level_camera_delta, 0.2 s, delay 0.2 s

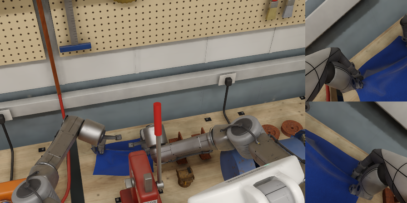R -27 1169 1001, -1 100 0, -16 0 99, 11, tips 16 36 134, 25 62 136, 6 64 135, -11 64 131. L -203 1124 971, 0 100 -2, 17 -2 -99, 0, tips 17 -41 136, 25 -55 136, 7 -54 136, -11 -51 132. Camera 1185, 0 67 74, 100 0 0

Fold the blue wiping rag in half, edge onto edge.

R500503499500500500489t501506500i500490499m500492500r500492500 L500500500t502482495i498509497m499505497r500500500
